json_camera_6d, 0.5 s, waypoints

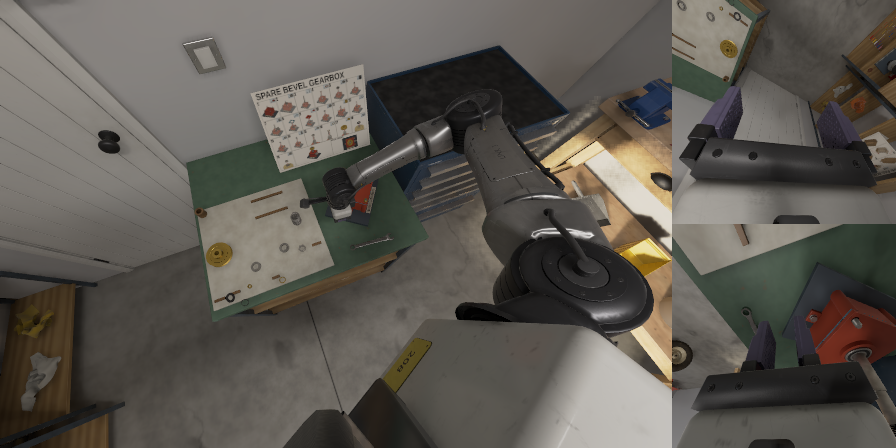R 8 -33 742, 0 37 93, -27 -89 36, 26. L -510 170 142, 0 37 93, -71 65 -27, 94. Base. Head -45 68. Camera 1627, 0 -37 -93
{"right": {"position": [0.008, -0.033, 0.742], "rotation": [-0.962, 0.255, -0.099, -0.274, -0.892, 0.359], "gripper": 0.026}, "left": {"position": [-0.510, 0.170, 0.142], "rotation": [0.706, 0.656, -0.265, -0.708, 0.655, -0.265], "gripper": 0.094}, "base": [0.000, 0.000, 0.000], "head": [-0.784, 1.187]}

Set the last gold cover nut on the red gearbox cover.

{"right": {"position": [-0.149, 0.079, 0.720], "rotation": [-0.830, 0.518, -0.209, -0.558, -0.767, 0.315], "gripper": 0.026}, "left": {"position": [-0.510, 0.170, 0.141], "rotation": [0.707, 0.657, -0.264, -0.708, 0.655, -0.264], "gripper": 0.094}, "base": [0.000, 0.000, 0.000], "head": [-0.784, 1.187]}
